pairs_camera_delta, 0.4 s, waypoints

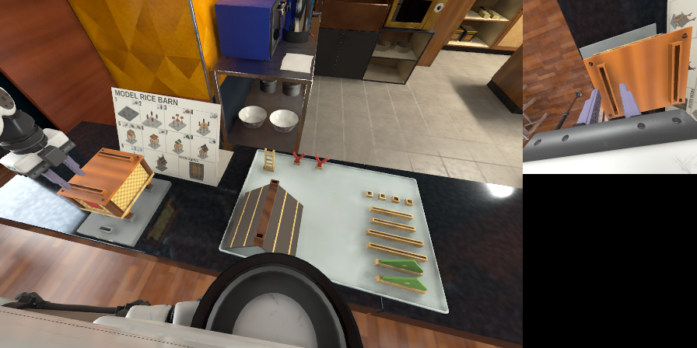R -498 11 536, 0 62 79, 28 -75 59, 33. Base. Head 8 52. Camera 650, 0 -61 -79

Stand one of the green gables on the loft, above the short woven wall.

position x=+126 y=-20 z=+5 rotation rx=+0.1 ry=+14.9 rz=+19.1 | base forward=+0 left=+0 turn_left=+0.0
